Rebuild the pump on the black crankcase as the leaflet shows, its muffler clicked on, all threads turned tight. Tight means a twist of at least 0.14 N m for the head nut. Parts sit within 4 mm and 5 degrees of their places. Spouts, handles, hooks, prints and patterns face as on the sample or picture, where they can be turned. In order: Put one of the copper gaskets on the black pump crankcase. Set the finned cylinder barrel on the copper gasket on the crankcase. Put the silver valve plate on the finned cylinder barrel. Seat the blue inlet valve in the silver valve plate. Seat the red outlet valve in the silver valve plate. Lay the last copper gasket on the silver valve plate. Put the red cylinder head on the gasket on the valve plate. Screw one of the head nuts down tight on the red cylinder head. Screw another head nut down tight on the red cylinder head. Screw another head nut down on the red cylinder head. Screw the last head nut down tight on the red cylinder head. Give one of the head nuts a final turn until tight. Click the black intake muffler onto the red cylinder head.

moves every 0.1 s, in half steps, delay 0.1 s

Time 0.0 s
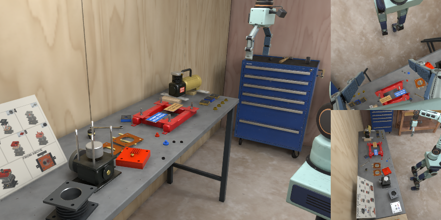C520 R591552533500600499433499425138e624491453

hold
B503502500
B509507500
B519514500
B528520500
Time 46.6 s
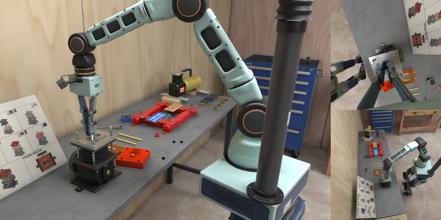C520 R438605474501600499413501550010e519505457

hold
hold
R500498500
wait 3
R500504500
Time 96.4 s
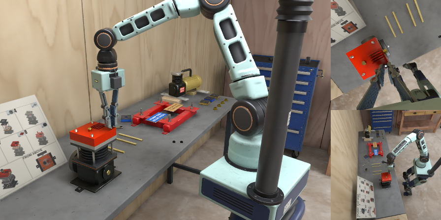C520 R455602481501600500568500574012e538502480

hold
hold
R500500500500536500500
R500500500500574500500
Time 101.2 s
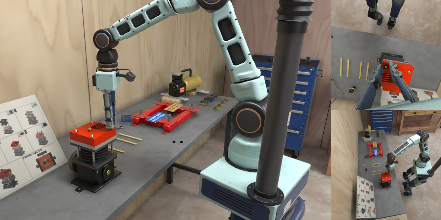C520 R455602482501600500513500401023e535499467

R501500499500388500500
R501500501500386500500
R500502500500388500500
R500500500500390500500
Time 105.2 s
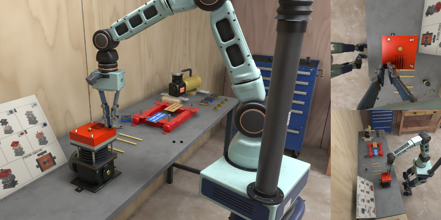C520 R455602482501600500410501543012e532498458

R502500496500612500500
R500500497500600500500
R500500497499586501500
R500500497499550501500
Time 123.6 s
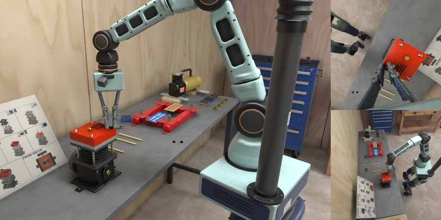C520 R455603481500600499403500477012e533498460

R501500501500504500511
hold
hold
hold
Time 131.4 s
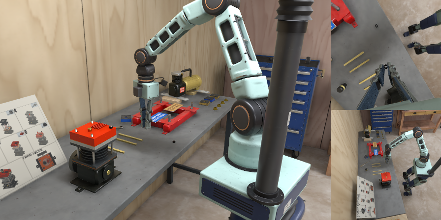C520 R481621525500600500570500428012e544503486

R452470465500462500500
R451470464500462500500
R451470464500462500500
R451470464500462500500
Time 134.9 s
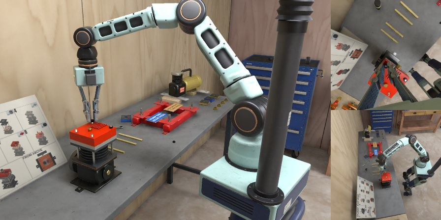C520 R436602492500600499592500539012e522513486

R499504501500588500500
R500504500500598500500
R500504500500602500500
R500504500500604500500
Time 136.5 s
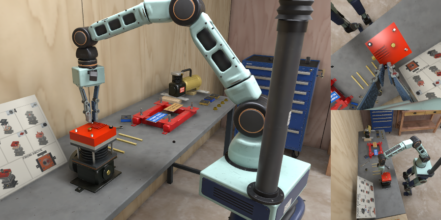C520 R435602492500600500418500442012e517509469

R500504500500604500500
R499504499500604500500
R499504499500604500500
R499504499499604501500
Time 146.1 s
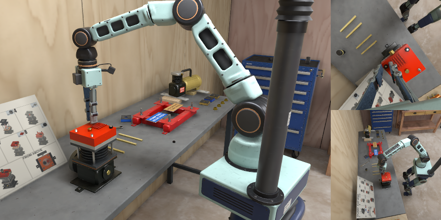C520 R435602492501600499567499425023e520511478

R500500500500388500500
R500500500500390500500
R500500500500388500500
R500500500500390500500
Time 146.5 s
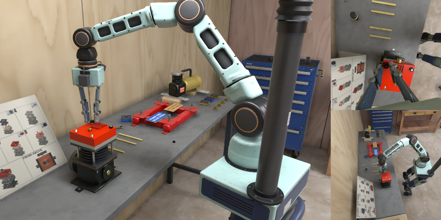C520 R435602492500600499600500499023e521513483

R500500500500398500500
R500500500500414500500
R500500500500450500500
R500500500500482500477
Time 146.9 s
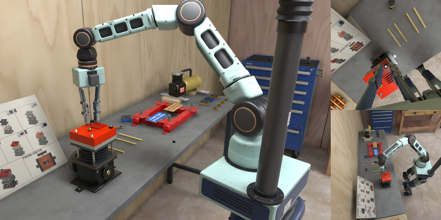C520 R435602492500600499575500567023e522515488

R500500500500500500500
R499500499500504500500
hold
hold
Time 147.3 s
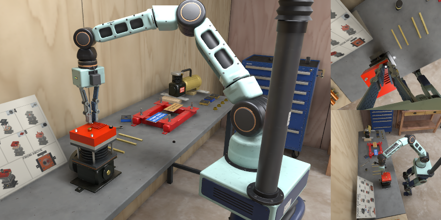C520 R436602492500600499570500572012e522515489

hold
hold
R500500500500536500500
R500500500500574500500
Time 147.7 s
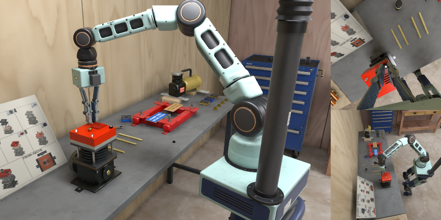C520 R436602492500600499570500571012e522515489

R500500500500594500500
R499500499500604500500
R499500499500610500500
R499500499500614500500
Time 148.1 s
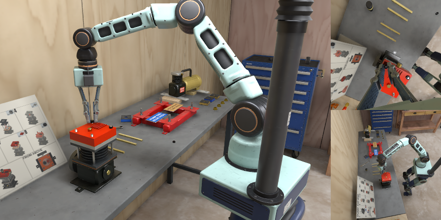C520 R435603492501600499599500514012e521513484

R500500500500612500500
R500500500500610500500
R500500500500612500500
R499500499500612500500
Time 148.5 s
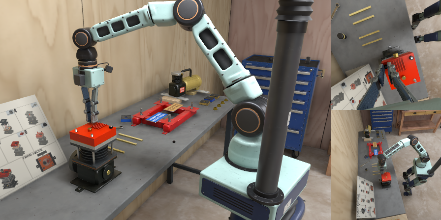C520 R435603492501600499577499436012e519511478

R499500499500614500500e495494483
R499500499500612500500
R500500500500612500500
R500500500500614500500
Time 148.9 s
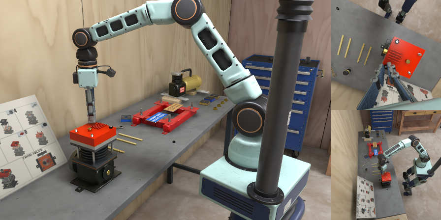C520 R435603492501600499504499400012e518510474

R500500500500614500500
R500500500500612500500
R500500500500612500500
R500500500500610500500
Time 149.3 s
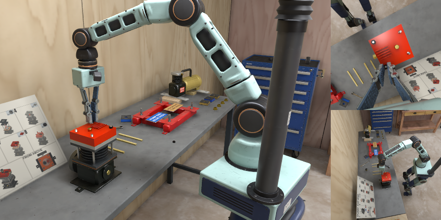C520 R435603492500600499422500438012e516509468

R500500500500612500500
R500500500500614500500
R500500500500612500500
R500500500500614500500
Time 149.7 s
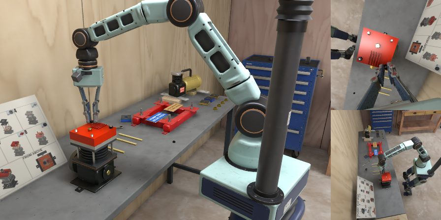C520 R435603492500600499400500506012e515509465

R500500500500612500500
R500500500501612499500
R500500500501600499500
R500500500500586500500
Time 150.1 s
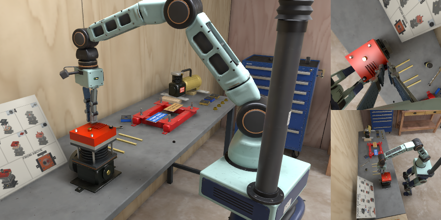C520 R435603492500600499445501584012e513509459

R500500500500550500500
R500500500500518500511
R500500500500500500500
R500500500500490500500
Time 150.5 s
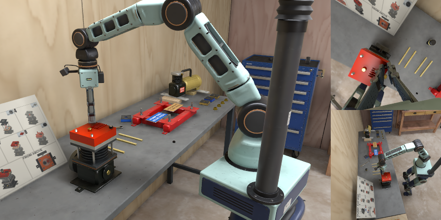C520 R435603492500600499474501597013e512509458

R500500500500460500500
R500500500500430500500
R500500500500406500500
R500500500500394500500
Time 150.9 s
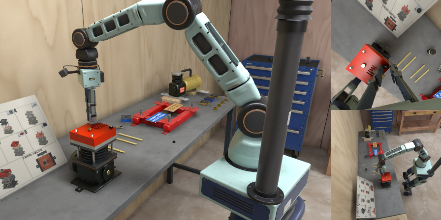C520 R435603492500600499448501586023e513509459

R500500500500388500500
R500500500500388500500
R500500500500388500500
R500500500500388500500
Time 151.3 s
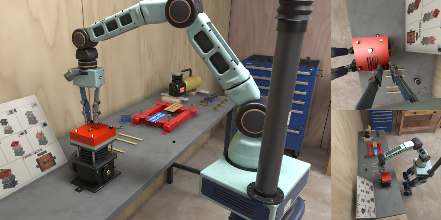C520 R435603492501600499402501522023e515509463

R500500500500388500500
R500500500500386500500
R500500500500388500500
R500500500500388500500e509504527
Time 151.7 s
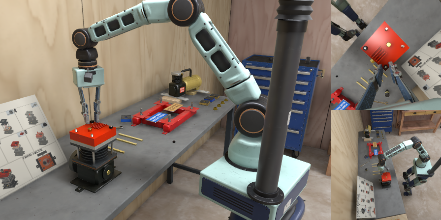C520 R435603492500600500419500442023e516509468

R500500500500386500500
R501500501500388500500
R500500500500388500500
R500500500501386499500
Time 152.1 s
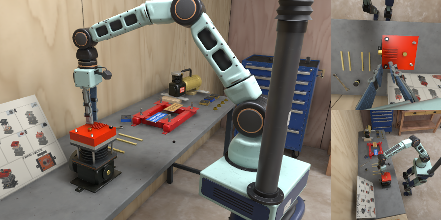C520 R435603492500600499488499401023e518509473

R500500500501388499500
R500500500500388500500
R500500500499388499500
R500502500499388499500
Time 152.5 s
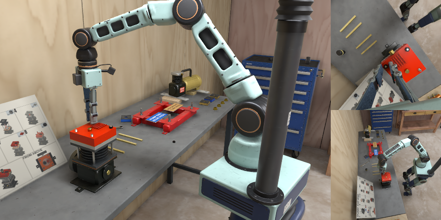C520 R435603492500600500566500425023e520510478

R499502499500388500500
R500500500500390500500
R500500500500390500500
R499500501500388500500e507514532
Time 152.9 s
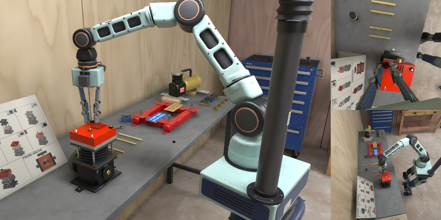C520 R435603492501600499600499510023e521513484

R500500500500400500500
R500500500500416500500
R500500500500448500500
R500500500500482500477
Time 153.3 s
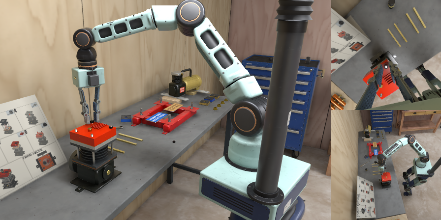C520 R435603492501600499575500567023e521515489

R500500500500500500500
R500500500500504500500
R500500500500504500500
hold
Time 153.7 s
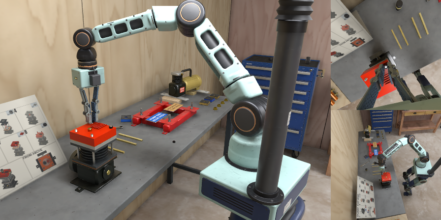C520 R435603492501600500570500572012e522515489

hold
hold
hold
R500500500500536500500
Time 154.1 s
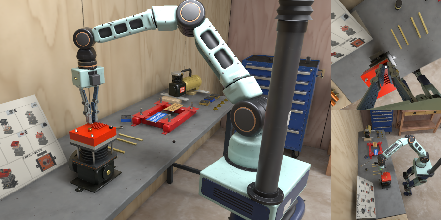C520 R435603492501600500570500571012e521515489

R500500500500572500500
R499500499500594500500
R499500499500604500500
R499500499500610500500
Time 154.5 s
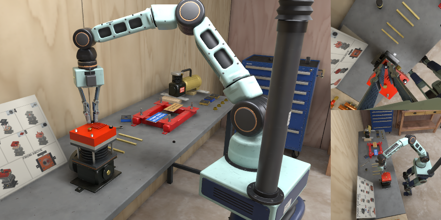C520 R435603492501600499594499534012e521514486

R499500499501614501500
R499500499501612501500
R499500499500614500500
R499500499500612500500
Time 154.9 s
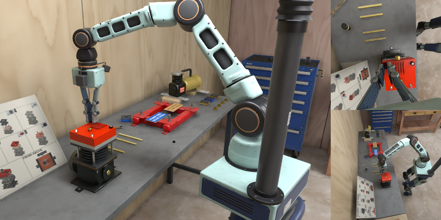C520 R436603492501600500589499453012e520511480

R499500499500612500500
R499500499501614501500
R499500499501612501500
R499500499500614500500
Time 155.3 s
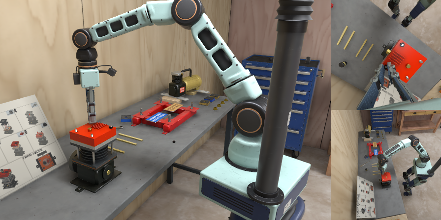C520 R436603492501600499525499403012e518510475

R499500499500612500500
R499500499500612500500
R499500499501610501500
R500500500501612501500
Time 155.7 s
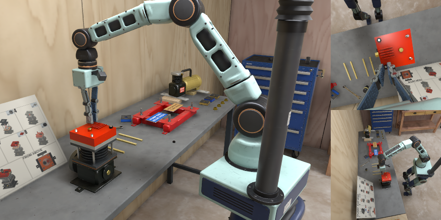C520 R436603492501600499444500417012e517509470

R499500501500612500500
R499500501500614500500
R500500500500612500500
R500500500500614500500
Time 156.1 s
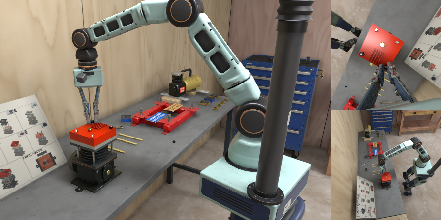C520 R435603492501600499401501485012e515509465

R500500500501612501500
R500500500500612500500
R500500500500610500500
R500500500500602500500e496502487
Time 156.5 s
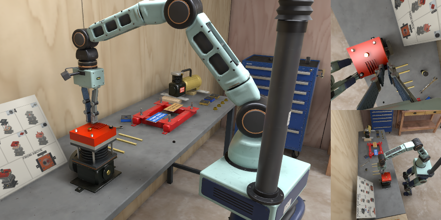C520 R435603492500600499423501564012e514509461

R500500500500584500500
R500500500500552500500
R500500500501518499511
R500500500501500499500
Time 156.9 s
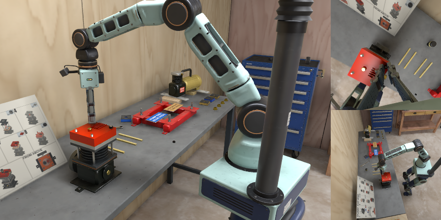C520 R435603492500600499474501596012e513510458

R500500500500490500500
R501500501500462500500
R501500501500430500500
R500500500500406500500
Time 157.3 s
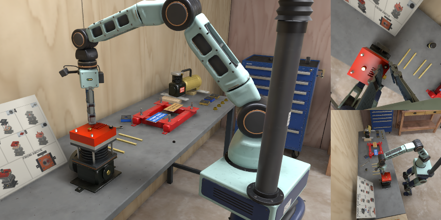C520 R435603492501600500456501590023e513509459

R500500500500392500500
R500500500500388500500
R500500500500386500500
R500500500500386500500
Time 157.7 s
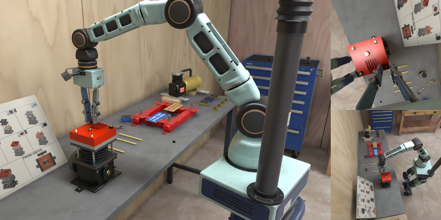C520 R435603492501600500409501541023e515509463

R500500500500390500500
R500500500499388499500
R500500500499388499500
R500500500500390500500
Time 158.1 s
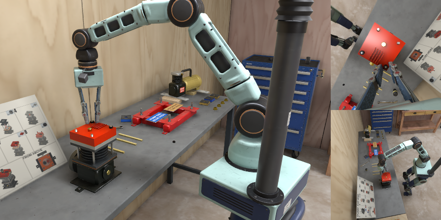C520 R435603492501600500409500459023e516509467

R500500500500386500500
R500500500500388500500
R500500500500388500500
R500500500500388500500
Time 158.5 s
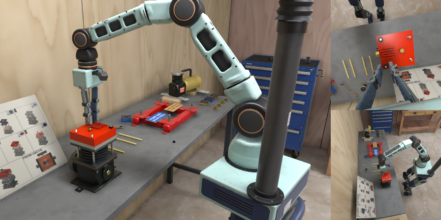C520 R435603492500600500478500402023e518510473

R500500500500388500500
R500502500500388500500
R500500500500388500500
R500500500500386500500e507508532
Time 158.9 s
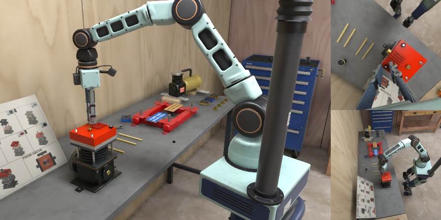C520 R435603492500600499549499413023e519510476

R500500500501386499500
R500502500501388499500
R499500499500388500500
R500500500499388499500
